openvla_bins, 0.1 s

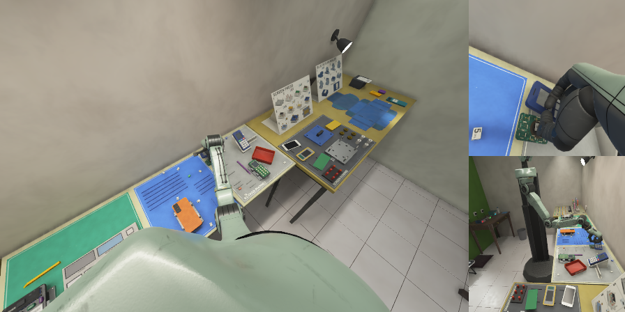R -162 -5 979, 0 62 78, -39 -72 57, 0, tips 22 42 128, 25 67 131, 8 54 76, -13 51 68. Base. Head 40 52. Camera 805, 0 -62 -78

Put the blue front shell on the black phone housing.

139 130 125 129 139 139 1 128 128 128 128 128 128 128 128 128 128 128 128 128 128 128 128 128
